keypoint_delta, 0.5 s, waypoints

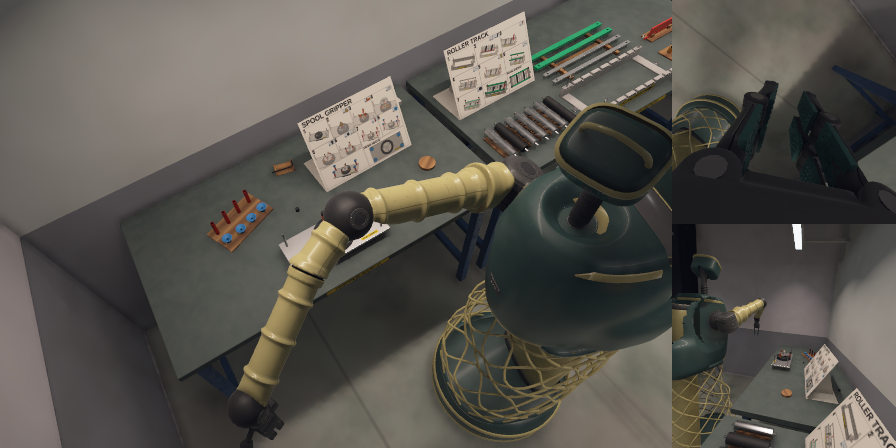R -309 1264 218, -1 100 1, -81 -1 59, 25. Base. Camera 2289, -9 83 55, 99 11 0

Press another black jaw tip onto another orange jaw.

R500499501500501500500501500 B500500329
